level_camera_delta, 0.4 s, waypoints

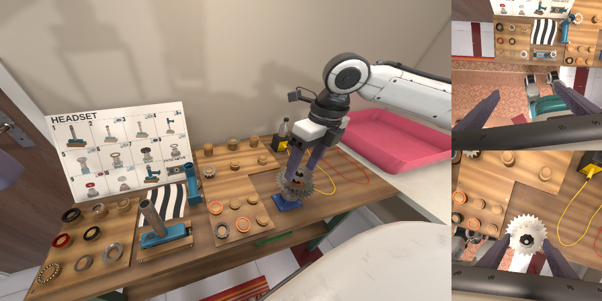R 217 328 303, 1 100 0, 89 -1 45, 77. L -244 90 52, 0 100 0, 89 0 46, 128. Base. Camera 474, 0 64 77, 100 0 0

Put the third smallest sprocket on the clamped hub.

R500507499500500500492 L500500500 B499500500
